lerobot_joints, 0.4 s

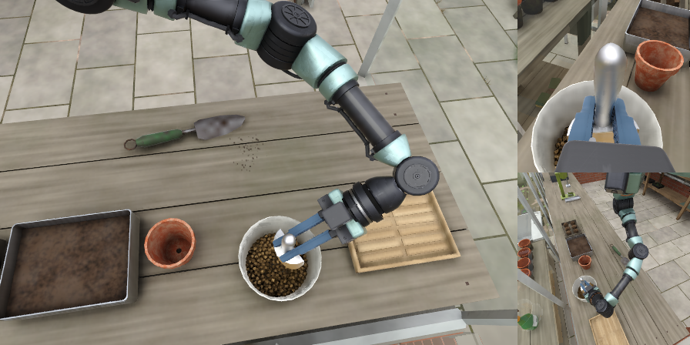R joints -40 70 89 57 51 94 -77, 481 -85 162, -42 -74 -52, -88 48 1, 17. Torso joints 694. Camera 504 -207 693, -25 36 -90, 80 60 2
{"j1.pos": -40.5, "j2.pos": 69.7, "j3.pos": 88.8, "j4.pos": 57.2, "j5.pos": 51.0, "j6.pos": 94.2, "j7.pos": -76.6, "grip.pos": 21, "t1.pos": 693.8}

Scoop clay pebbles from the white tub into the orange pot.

{"j1.pos": -42.0, "j2.pos": 72.7, "j3.pos": 88.1, "j4.pos": 61.6, "j5.pos": 50.5, "j6.pos": 94.1, "j7.pos": -80.7, "grip.pos": 0, "t1.pos": 693.9}
